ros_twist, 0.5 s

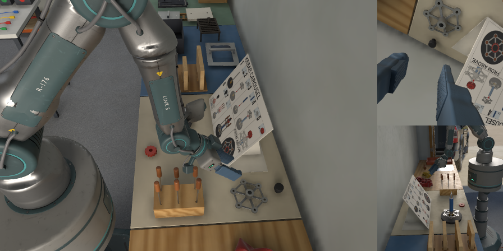R 538 -113 236, 67 -13 -73, 13 99 -5, 46. Base. Camera 221 -485 944, 29 59 -75, 90 -43 1

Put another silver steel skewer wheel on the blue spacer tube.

twist: {linear: {x: 0.087, y: -0.029, z: -0.174}, angular: {x: -0.34, y: 0.77, z: 0.71}}
gripper: {position: 0.046}
cmd_vel: {linear: {x: 0.000, y: 0.000}, angular: {z: 0.000}}
